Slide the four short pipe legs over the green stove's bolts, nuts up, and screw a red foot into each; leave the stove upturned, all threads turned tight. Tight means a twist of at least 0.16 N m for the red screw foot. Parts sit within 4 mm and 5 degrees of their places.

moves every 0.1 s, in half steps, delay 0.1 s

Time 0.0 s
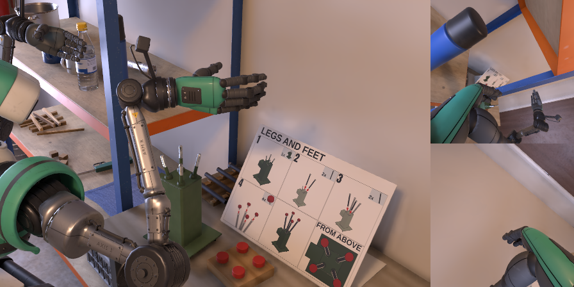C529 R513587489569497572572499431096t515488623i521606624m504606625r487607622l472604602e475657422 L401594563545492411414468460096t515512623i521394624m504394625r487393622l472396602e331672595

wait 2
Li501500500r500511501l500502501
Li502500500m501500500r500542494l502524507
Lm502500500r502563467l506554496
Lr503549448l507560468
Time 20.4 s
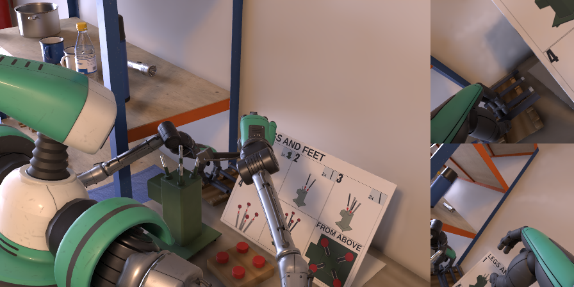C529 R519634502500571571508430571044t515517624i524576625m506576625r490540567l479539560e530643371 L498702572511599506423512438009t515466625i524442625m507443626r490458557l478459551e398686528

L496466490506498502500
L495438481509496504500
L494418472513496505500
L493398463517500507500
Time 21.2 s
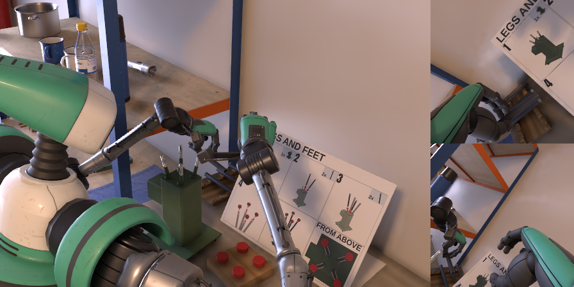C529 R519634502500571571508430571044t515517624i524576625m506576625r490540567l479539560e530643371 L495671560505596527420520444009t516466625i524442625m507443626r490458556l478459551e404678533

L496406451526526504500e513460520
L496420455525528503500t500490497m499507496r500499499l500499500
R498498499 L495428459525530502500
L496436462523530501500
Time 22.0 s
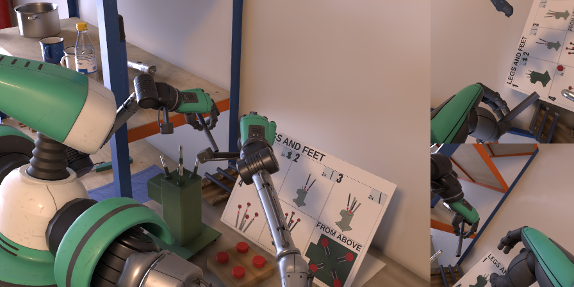C529 R519634502500571571508430571044t515517624i524576625m506576625r490540567l479539560e530643371 L495642545520582554406531489009t516467625i524442625m506444625r490457556l478458551e405668539

L496458473523532496500
L496460473523534496500
L496460473521534496500
L495462474521532496500
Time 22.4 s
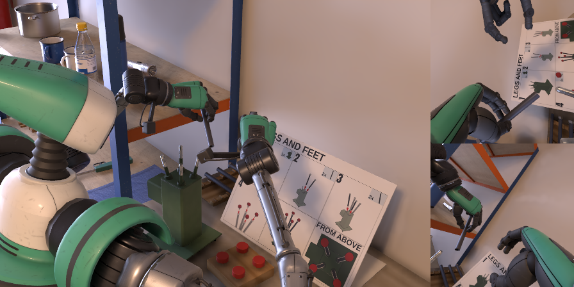C529 R519634502500571571508430571044t515517624i524576625m506576625r490540567l479539560e530643371 L494634540535572560407532516009t516467625i524442625m506444625r490457556l478458551e402666541

L495466474521532496500
L497468475521532496500
L496468477521532496500
L496468477522532494500
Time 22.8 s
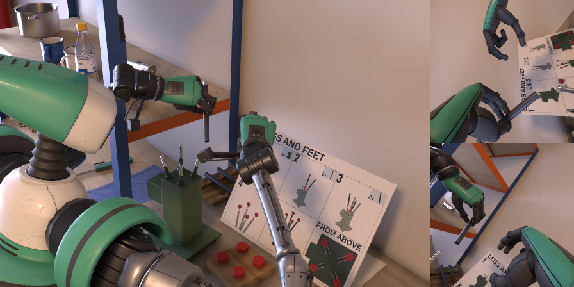C529 R519634502500571571508430571044t515517624i524576625m506576625r490540567l479539560e530643371 L494627535551561561414531541009t516467625i524442625m506444625r490457556l478458551e399665542

L496470477522534494500
L496472477522534494500
L496472477522532494500
L498474478522532494500
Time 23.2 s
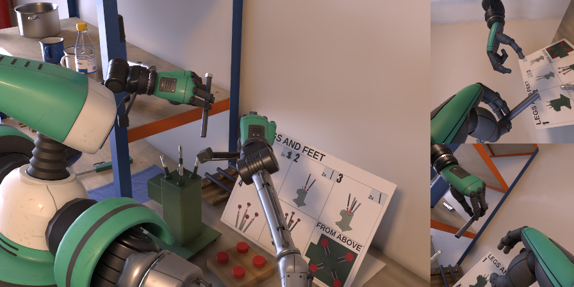C529 R519634502500571571508430571044t515517624i524576625m506576625r490540567l479539560e530643371 L494621530567549556427526564009t516467625i524442625m506444625r490457556l478458551e396664543

L498476478522532494500
L498476478522532494500t499489497i500503499m500506498
L496476477522532494500
L499478476522532494500
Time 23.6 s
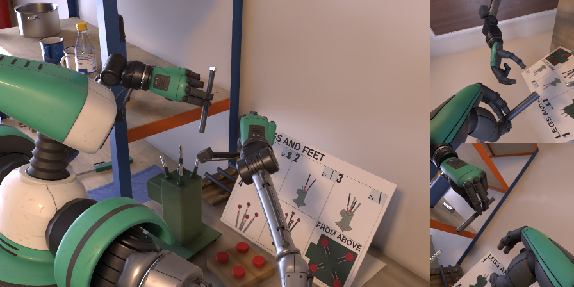C529 R519634502500571571508430571044t515517624i524576625m506576625r490540567l479539560e530643371 L494616525580538547444517581009t515466625i524442625m507443626r490457556l478458551e395663544

L499482476523532492500
L499490476523532492500
L499500476521532491500
L499520480520532493500
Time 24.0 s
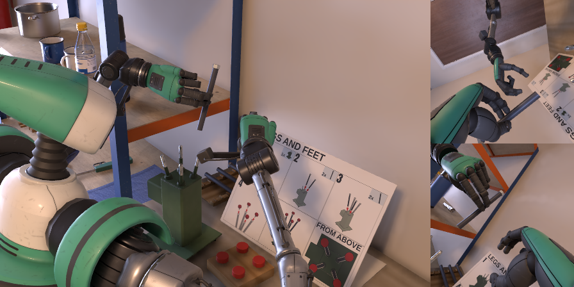C529 R519634502500571571508430571044t515517624i524576625m506576625r490540567l479539560e530643371 L495613519591527533465505593009t515466625i524442625m507443626r490457556l478458551e395664543

L498540488520530493500
L498554495517526494500
L496556499515520495500
L496544500
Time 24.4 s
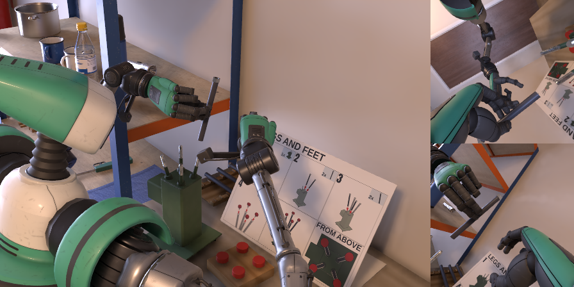C529 R519634502500571571508430571044t515517624i524576625m506576625r490540567l479539560e530643371 L495621517596520520481496598009t515466625i524442625m507443626r490457556l478458551e392669541

L496528500504504500500
L498514499
hold
L500500500m499507496
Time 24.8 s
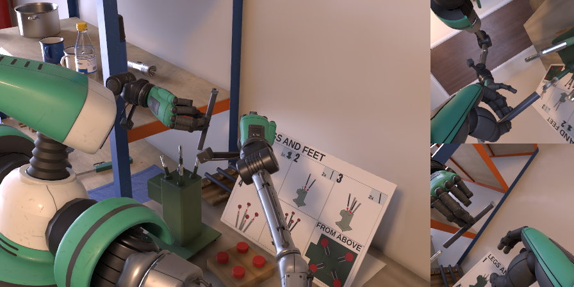C529 R519634502500571571508430571044t515517624i524576625m506576625r490540567l479539560e530643371 L494626517597519517484493598009t515466625i524442625m507443626r490457556l478458551e389673539

hold
hold
L499504497
L499508497501500498500
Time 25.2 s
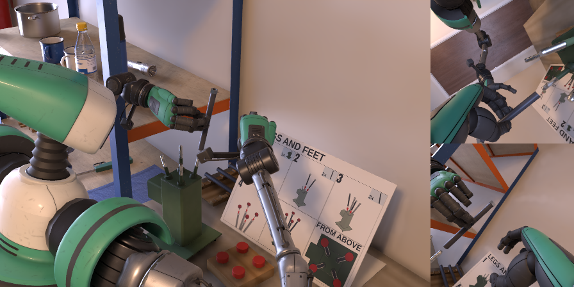C529 R519634502500571571508430571044t515517624i524576625m506576625r490540567l479539560e530643371 L494627517597519517484493598009t515466625i524442625m507444625r490457556l478458551e389673539

L498516495
L497518497
L495520496
L496518499
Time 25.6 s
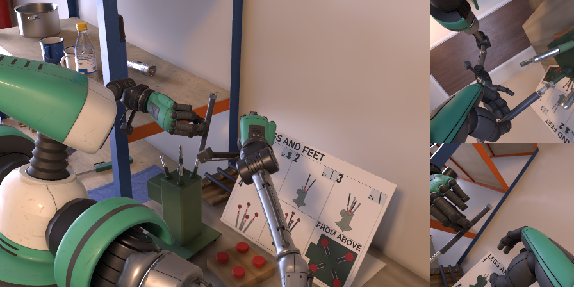C529 R519634502500571571508430571044t515517624i524576625m506576625r490540567l479539560e530643371 L494630517597519517484493598009t515466625i524442625m507444625r490457556l478458551e387676538

L496514499
L498508499
L498504499
hold
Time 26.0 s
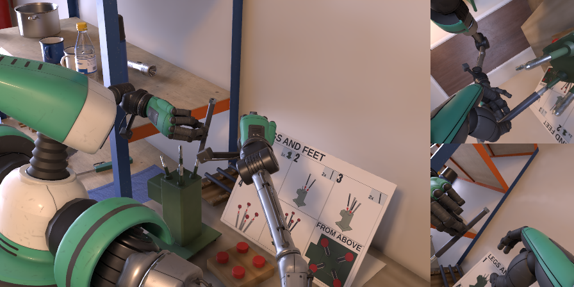C529 R519634502500571571508430571044t515517624i524576625m506576625r490540567l479539560e530643371 L493632517597519517484493598009t515466625i524442625m507444625r490457556l478458551e385677537

hold
hold
L498506499
L496516500502502501500
L492532499
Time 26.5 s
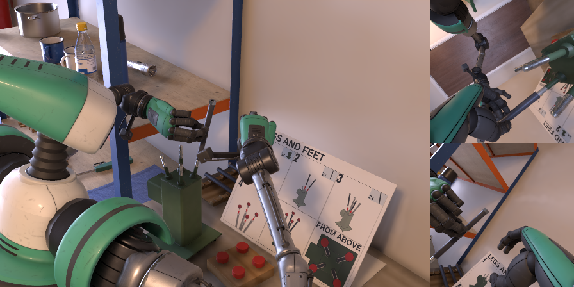C529 R519634502500571571508430571044t515517624i524576625m506576625r490540567l479539560e530643371 L493634517597519517484492598009t515466625i524442625m507444625r490457556l478458551e384678537

L490540498
L490542498
L492536499
L494526500
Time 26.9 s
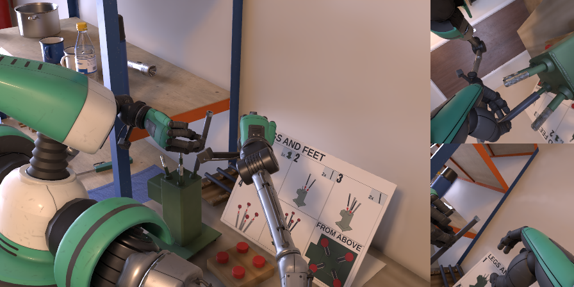C529 R519634502500571571508430571044t515517624i524576625m506576625r490540567l479539560e530643371 L491642517597519517485492598009t515466625i524442625m507444625r490457556l478458551e379682534

L496516499t500492497i500502499m499505498
L498506499t500497499i500501500m500502499
Lt500501500i500499500m500499500
Lt500501500m500499500
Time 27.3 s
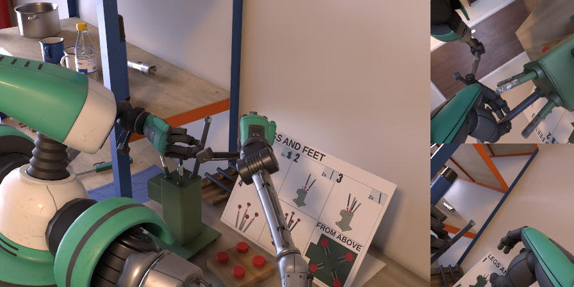C529 R519634502500571571508430571044t515517624i524576625m506576625r490540567l479539560e530643371 L491644516597519517485492598011t515468625i524441625m507443625r490457556l478458551e378683533

Lt500502500i500498500m500498500
Lt500502500i500497500m500498500
Lt500505500i500494500m500493500r500501501l500501501
Lt500507500i500491500m500490500r500501502l501502505
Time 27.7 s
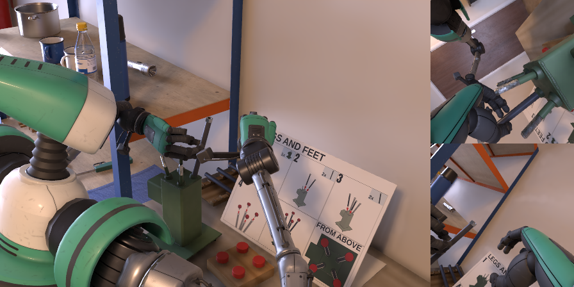C529 R519634502500571571508430571044t515517624i524576625m506576625r490540567l479539560e530643371 L491644516597519517485492598017t515471625i524438625m507439625r490457556l478458551e378683533

Lr500502506l500501503
Lm500495500r500501504l501501505
Lr500501507l501501504
hold
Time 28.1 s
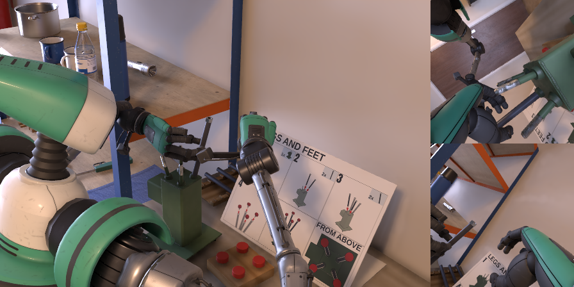C529 R519634502500571571508430571044t515517624i524576625m506576625r490540567l479539560e530643371 L491644516597519517485492598031t515476625i524431625m507431625r490459562l478460557e378683533

Lr500501503l501501502
Li499500500r500500501
Lr500500501l500500501
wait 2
L490498498
L480492496
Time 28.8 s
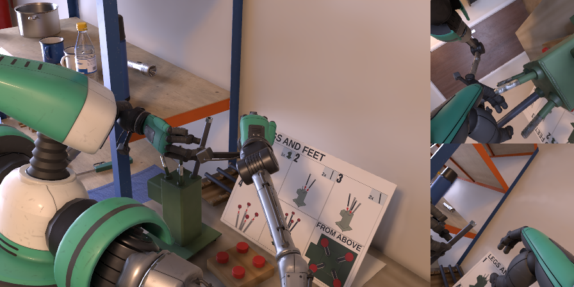C529 R519634502500571571508430571044t515517624i524576625m506576625r490540567l479539560e530643371 L491644516597519517485492598031t515476625i523430625m507430625r490460566l478461559e378683533

L467480495498496499500
L460466497496490500500
L464446503489482500500
L479428509486476498500t500499500i500501500m500501500
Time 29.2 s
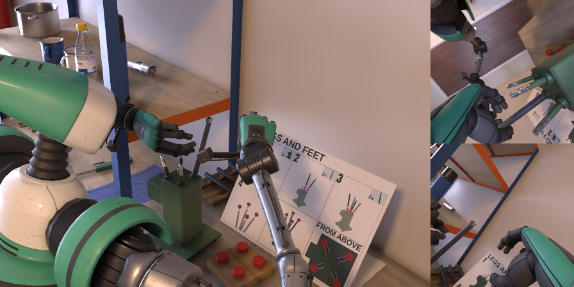C529 R519634502500571571508430571044t515517624i524576625m506576625r490540567l479539560e530643371 L483638516596520522478495598031t515476625i523430625m507430625r490460566l478461559e372681534

L497422518482470497500
L508428527480468496500
L518440535478466495500
L524450542476466495500
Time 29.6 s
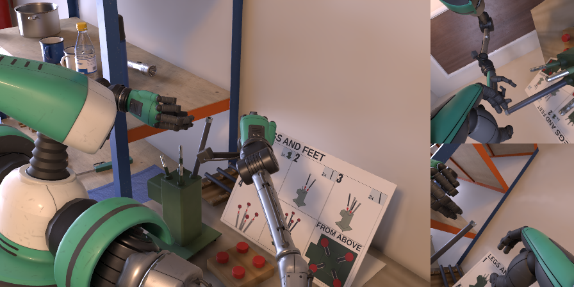C529 R519634502500571571508430571044t515517624i524576625m506576625r490540567l479539560e530643371 L483625521590521537461507592029t515475625i523431625m507431625r490460566l478461559e376676538

L530462549476466495500
L535472553476466495500
L540482557476466495500
L543488558476468495500
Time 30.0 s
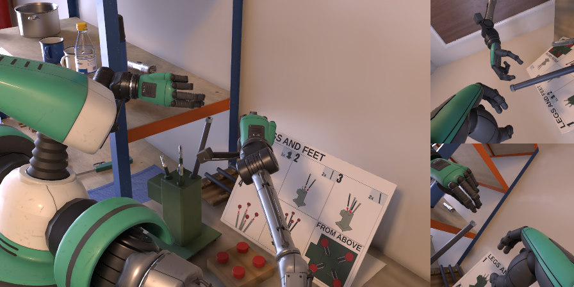C529 R519634502500571571508430571044t515517624i524576625m506576625r490540567l479539560e530643371 L490618533579527555439525575029t515475625i523431625m507431625r490460566l478461559e386672541

L544496561476468495500
L544504561475468492500e551514486
L544512563475468492500e551518480
L545520564474468494500
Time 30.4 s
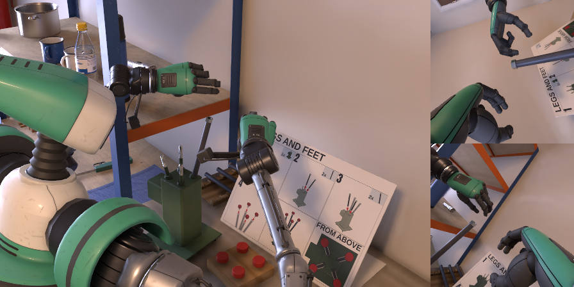C529 R519634502500571571508430571044t515517624i524576625m506576625r490540567l479539560e530643371 L498618544569534564428538558029t515475625i523431625m507431625r490460566l478461559e393672540

L547526566473470493500
L545532564473470493500
L545540566473472493500
L545544566471472492500
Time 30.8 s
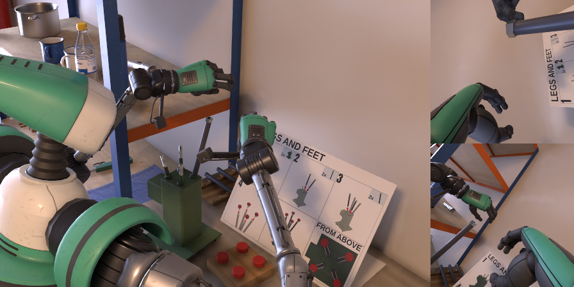C529 R519634502500571571508430571044t515517624i524576625m506576625r490540567l479539560e530643371 L508624559555546570420551530029t515475625i523431625m507431625r490460566l478461559e405675534

L545552566470472494500
L544558563468474494500
L540568561467476495500e524500488
L537576563467478495500e509488504
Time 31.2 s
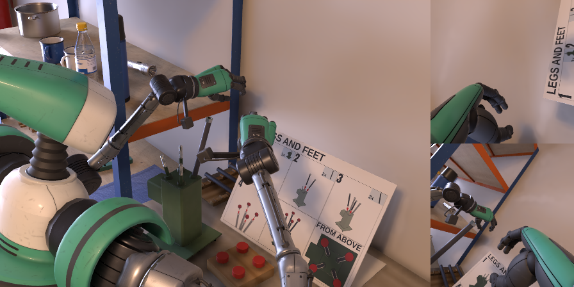C529 R519634502500571571508430571044t515517624i524576625m506576625r490540567l479539560e530643371 L515634571546557568419558506029t515475625i523431625m507431625r490460566l478461559e411677530

L534580561467478497500e506486507
L531586558464480498500e509486504
L527594552464482498500e510490502
L522600548463484500500e507488505
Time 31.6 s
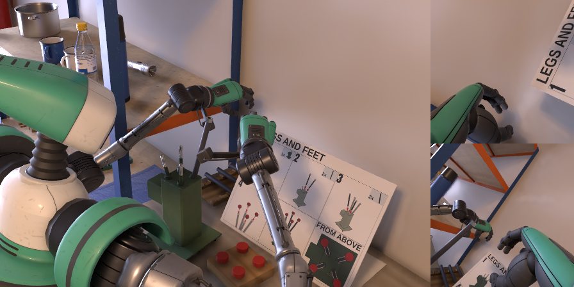C529 R519634502500571571508430571044t515517624i524576625m506576625r490540567l479539560e530643371 L522652583537573557421557477029t515475625i523431625m507431625r490460566l478461559e414673531

L515606543462486502500e507488503
L510608541462486504500e507484505
L504612532461488506500e507486503
L500612528460488508500e513490499
